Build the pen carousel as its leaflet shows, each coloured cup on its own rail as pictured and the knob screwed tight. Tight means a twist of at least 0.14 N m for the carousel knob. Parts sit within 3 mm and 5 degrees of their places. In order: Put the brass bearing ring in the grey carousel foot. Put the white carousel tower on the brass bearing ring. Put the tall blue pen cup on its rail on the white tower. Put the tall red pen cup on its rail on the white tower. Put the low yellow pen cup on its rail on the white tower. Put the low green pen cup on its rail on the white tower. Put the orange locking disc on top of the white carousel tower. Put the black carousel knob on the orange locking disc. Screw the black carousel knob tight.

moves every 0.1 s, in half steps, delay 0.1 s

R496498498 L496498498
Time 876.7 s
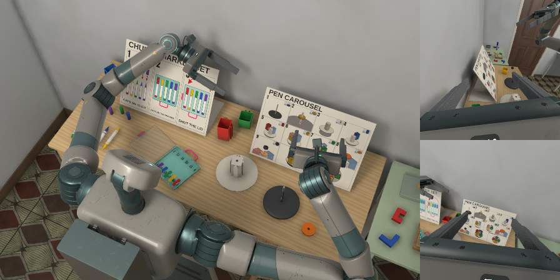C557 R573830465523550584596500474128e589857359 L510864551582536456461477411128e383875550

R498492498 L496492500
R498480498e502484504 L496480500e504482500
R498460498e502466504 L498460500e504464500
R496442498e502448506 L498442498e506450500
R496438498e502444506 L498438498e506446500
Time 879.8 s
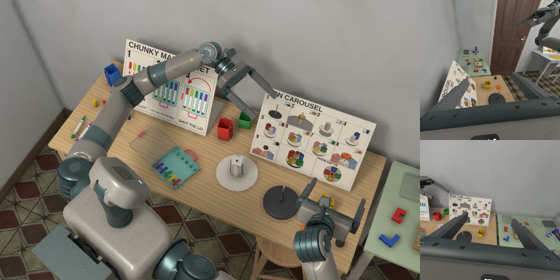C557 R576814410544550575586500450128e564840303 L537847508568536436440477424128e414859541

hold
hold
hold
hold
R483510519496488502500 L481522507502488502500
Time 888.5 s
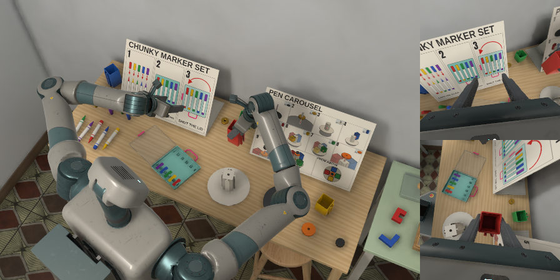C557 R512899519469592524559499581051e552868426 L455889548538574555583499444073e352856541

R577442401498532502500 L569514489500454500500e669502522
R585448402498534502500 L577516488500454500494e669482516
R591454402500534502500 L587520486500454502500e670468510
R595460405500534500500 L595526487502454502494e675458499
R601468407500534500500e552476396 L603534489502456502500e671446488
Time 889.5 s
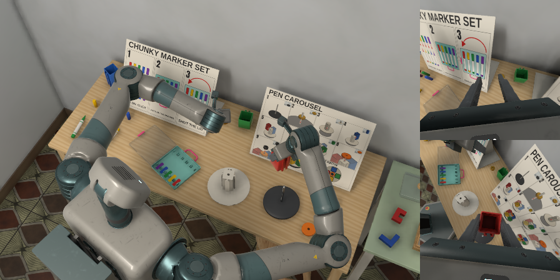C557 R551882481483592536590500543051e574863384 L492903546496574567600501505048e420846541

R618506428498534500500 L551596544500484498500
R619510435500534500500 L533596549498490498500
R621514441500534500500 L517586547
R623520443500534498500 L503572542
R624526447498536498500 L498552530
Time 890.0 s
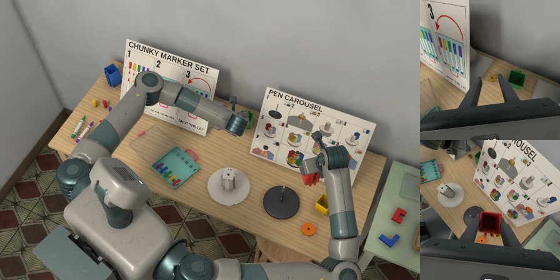C557 R576883466491591539598501520051e578862365 L504922555487573567598501518048e434848534

R624530451498536498500 L495534520500500498500
R625534459500534498500 L497518510
R625540465500534498500
R610538472500530498500 L498502502
R590532480500526498500
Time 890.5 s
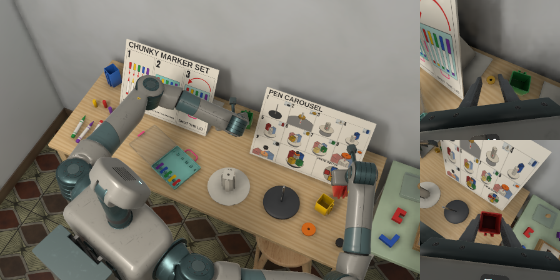C557 R603890456501592540600501495051e578862355 L504930559487574567598500518048e434853534

R557520488
R529508494500508498500
hold
hold
hold
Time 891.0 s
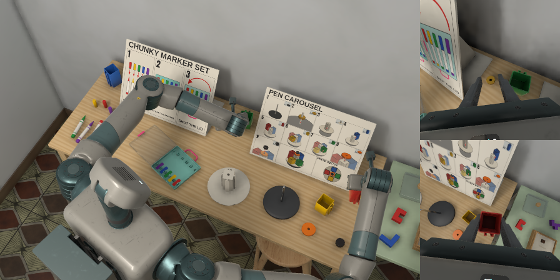C557 R616895453507592539599500483051e577863354 L504930559488574567598500518048e433853534

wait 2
R494498502
R492496503 L496498502
R492496505 L494498502
R494496504
hold
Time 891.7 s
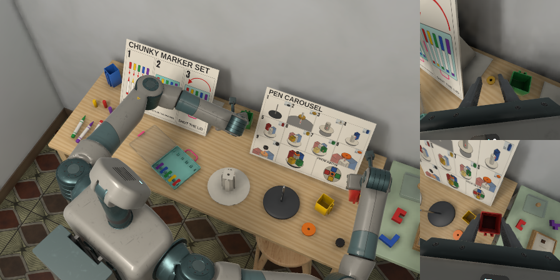C557 R615895454507592539599500483051e577863355 L503930560488574567598500518048e433853534

hold
L495512508
L495526514
L492540522
L492544523
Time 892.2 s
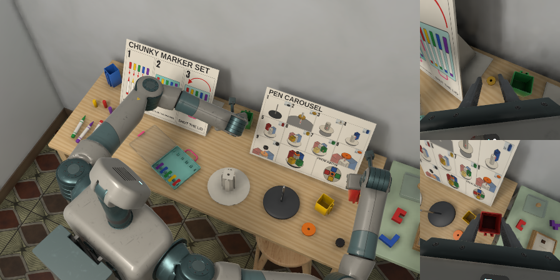C557 R615895454507592539599500483051e577863355 L503933561488574567598500518048e433854534

L492542522500502500500
L495536518
L495522512
hold
hold
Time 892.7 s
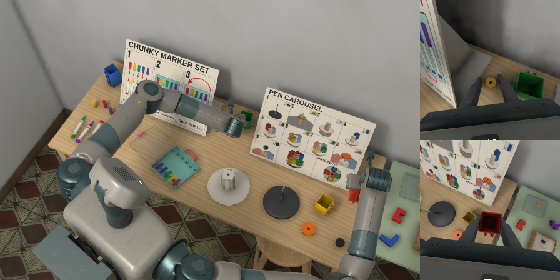C557 R615895454507592539599500483051e577863355 L502940565488574567598500518048e432858534

hold
L498498500500500500460
L498498500500500500460
L498498500500500500461
hold
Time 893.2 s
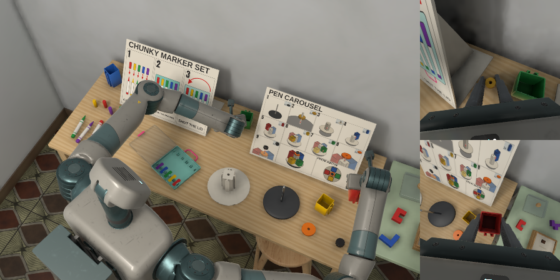C557 R615895454507592539599500483051e577863355 L502941565488574567598500518030e432859534

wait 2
L501476488
L502450476e506468502
L507426464500506500500
L509416459500514500500
L515416455500528500500
L519418455500538500500
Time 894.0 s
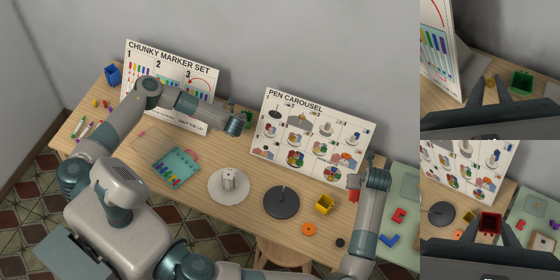C557 R615895454507592539599500483051e577863355 L504931560490573567599500514030e432852535

L524426452500544500500
L526430448500548500500
L528436442500548500500
L529440438500548500500
L531446434498548500500e487458507
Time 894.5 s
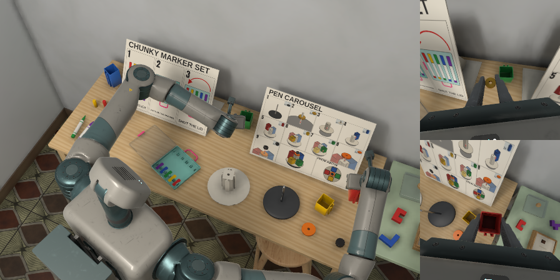C557 R615895454507592539599500483051e577863355 L509916550512573567599500483030e427842539

L531450430498548500500e488462505
L531454426500548500500e492462503
L532460424500548500500
L532464422500548500500
L534468420500550500500
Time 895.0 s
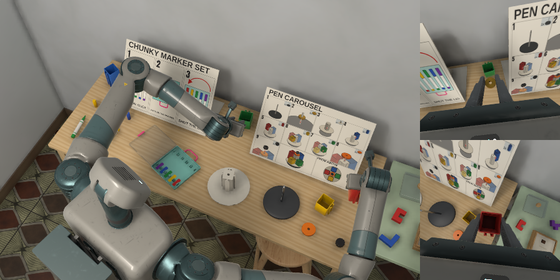C557 R615895454507592539599500483051e577863355 L516905535534573559587500450030e424833540

L534472416500550500500
L534474414498550500500e504482496
L533478412498548500500e502482498
L533480412498548500500e508484495
L533486410500548498500e510492495
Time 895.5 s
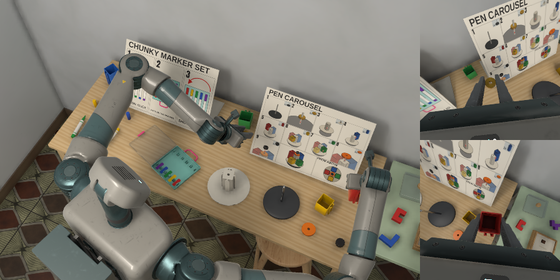C557 R615895454507592539599500483051e577862355 L524900518552574543564501423030e424829539

L533486408500550498500e510490495
L531490408500550498500e510492495
L531492408498550500500e517494491
L531496408498548500500e519496491
L531496410498548500500e523498490
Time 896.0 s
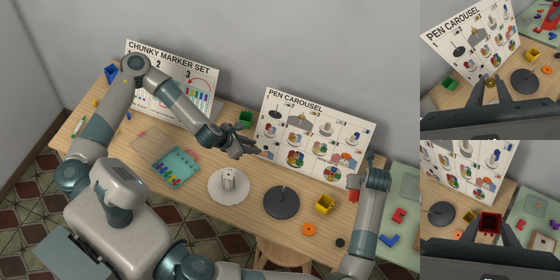C557 R615895454507592539599500483051e577863355 L531898498564574523533501406030e427827538

L527500410500548500500e523496490
L527502410500550498500e525496488
L525504412500548498500e527492486
L524504418498548500500
L519506427498542500500
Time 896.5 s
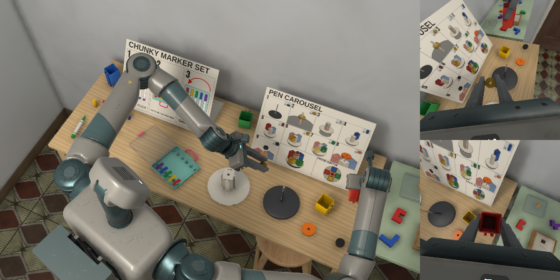C557 R615895454507592539599500483051e577863355 L538898479568574499498501400030e432825536

L516506439498536500500
L509510459500524498500
L504512476500514500500
L499512490
hold
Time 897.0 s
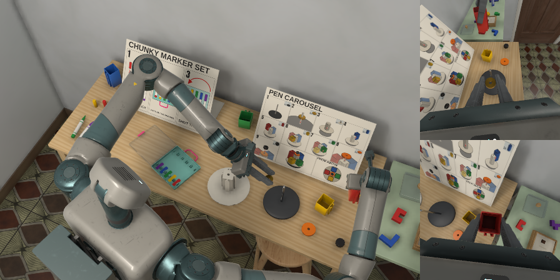C557 R615895454507592539599500483051e577863355 L541901468566574483475500403030e437824533

L496502498
L496500500
hold
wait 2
L523498494e523494486
L547498487500500498500e544498473
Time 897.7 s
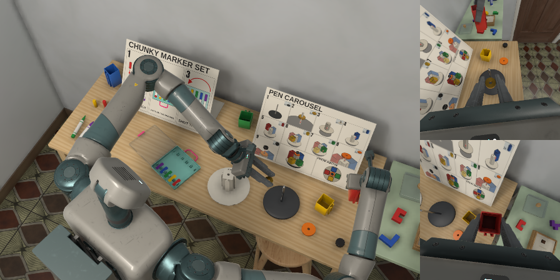C557 R615895454507592539599500483051e577863355 L541902467565574482474500403030e437825533

L568498479e559494462
L572500479
L553506484
L529512492
L508510497
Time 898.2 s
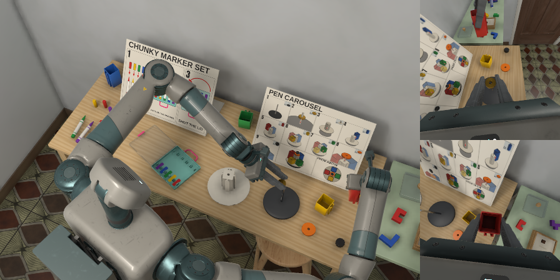C557 R615895454507592539599500483051e577863355 L554902464565574482474500403030e447824526

hold
hold
hold
hold
L498500500
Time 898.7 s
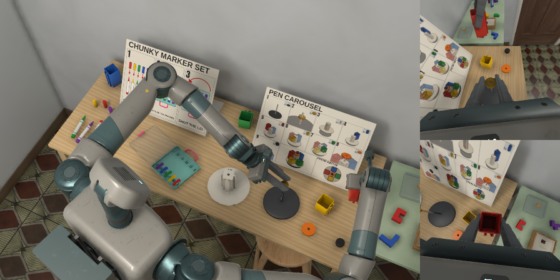C557 R615895454507592539599500483051e577863355 L555904464566573482474500403030e448826526

L498504500
L498508500
L498510500
L496512500
L496512500
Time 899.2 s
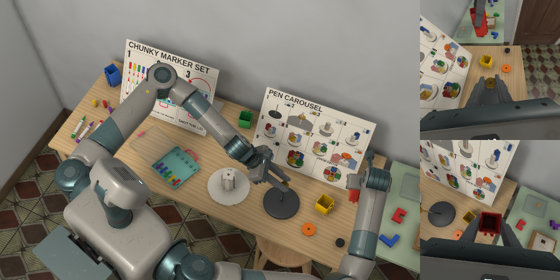C557 R615895454507592539599500483051e577863355 L555905464566573482474500403030e448828526

L496512500
L496512500
hold
L496504498
hold
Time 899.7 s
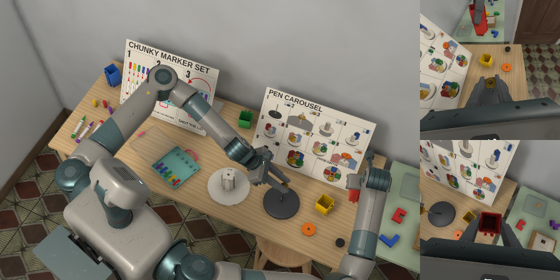C557 R615895454507592539599500483051e577863355 L555908464566573483474500403030e448830526

hold
L496518498
L496538498e504530498
L496558498e508544497
L496564498
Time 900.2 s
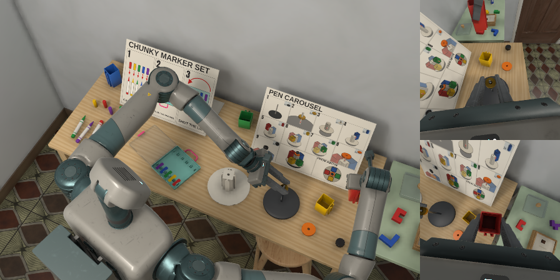C557 R615895454507592539599500483051e577863355 L555912464566573483474500403030e449833526

L496564498
L496564498
L496564498e505556492
L496564498e503554492
L496560498e505548490
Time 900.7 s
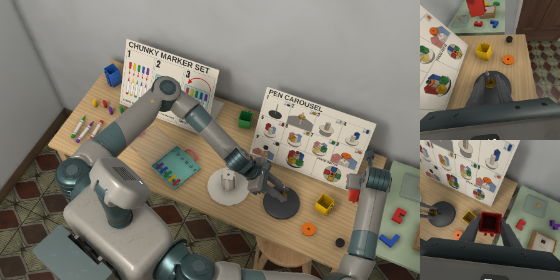C557 R615895454507592539599500483051e577863355 L555926464566573483474500403030e449844525

L496556498
L496542498
L496530498
hold
hold
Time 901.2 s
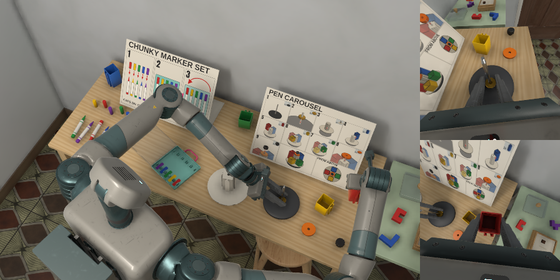C557 R615895454507592539599500483051e577863355 L555936464566573483474500403030e449853524

hold
L496500498500500500520
hold
hold
hold
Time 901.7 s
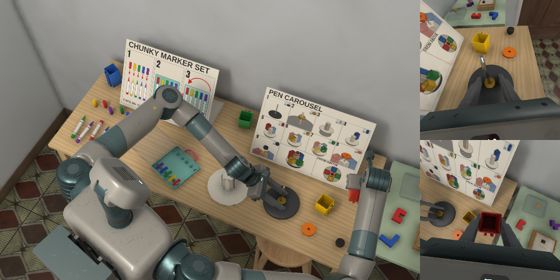C557 R615895454507592539599500483051e577863355 L555937463566573483474500403050e449854524

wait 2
L481478507
L463458509
L449438514e463454533
L441430514e459446535
L435422517e455432537
L428420521500500502505
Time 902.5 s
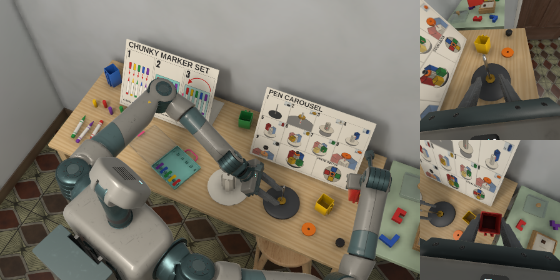C557 R615895454507592539599500483051e577862355 L548929465566573483474501403050e444848529

L416420528
L405424535500500502514
L391440542500500502500e402444545
L382456548500500504512e395450542
L376476549e383462542
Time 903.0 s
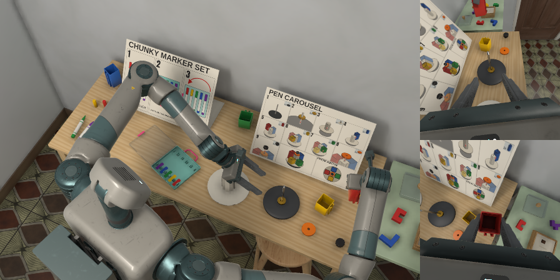C557 R615895454507592539599500483051e577863355 L531913472566574483475501403068e428836538

L376486549500500504500e381472535
L382500546e382490529
L395504542e390492522
L413508534500500502500
L432508527
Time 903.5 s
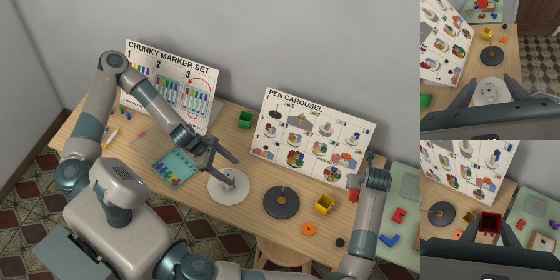C557 R615895454507592539599500483051e577863355 L507910482564575483475500403080e403831546

L453506517
L469506510500498502500
hold
hold
hold
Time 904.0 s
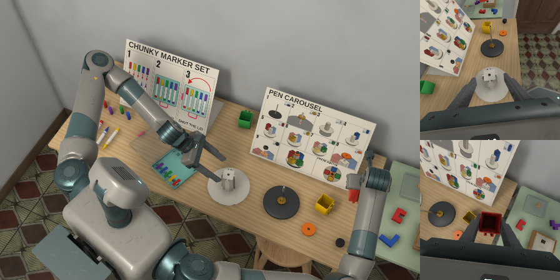C557 R615895454507592539599500483051e577863355 L497912486564575484476500403080e392831547

L498498500
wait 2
L506518498
L516538495502502500500e528524500
L525554494
L529558494
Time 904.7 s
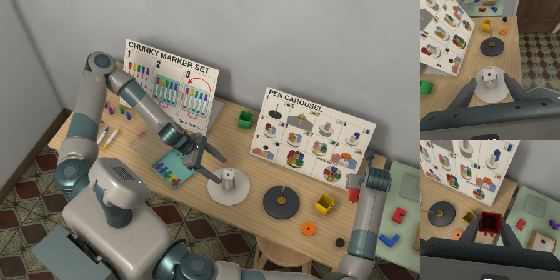C557 R615895454507592539599500483051e577863355 L498916486563576484475500403080e394833547

L529560494
L529560494
L527556494500502500500e535544493
L523548494e533534492
L514532497e525520494
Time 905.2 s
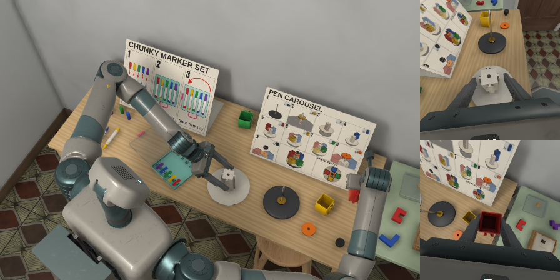C557 R615895454507592539599500483051e577862355 L505928485563576483474500403080e401844546

hold
hold
hold
L496498500500500500460
L498498500500500500460
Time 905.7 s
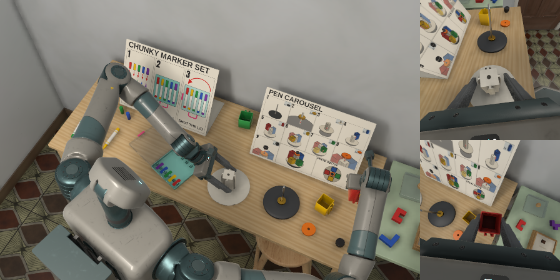C557 R615895454507592539599500483051e577863355 L507931484563576483474500403080e404846545

L498498500500500500460
L498498500500500500490
L498498498500500500490
L496498498500500500490
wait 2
L498498500
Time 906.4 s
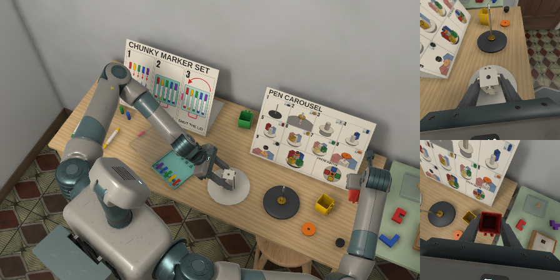C557 R615895454507592539599500483051e577863355 L506931484562576483474500403052e404846545

hold
hold
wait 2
L498472500
L498444496
L503410482500498498500e512436501
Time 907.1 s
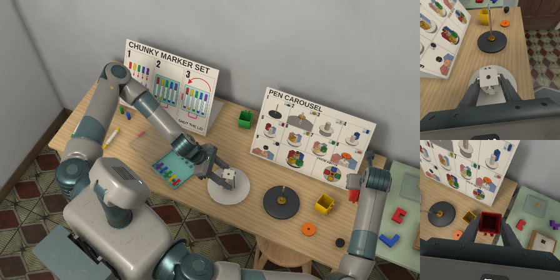C557 R615895454507592539599500483051e577863355 L507930484563576483474500403052e404846545

L508392467500496498500e526424496
L513380457500494500500
L513378457
L511386463498496500500e529416486
L508398471e519422487
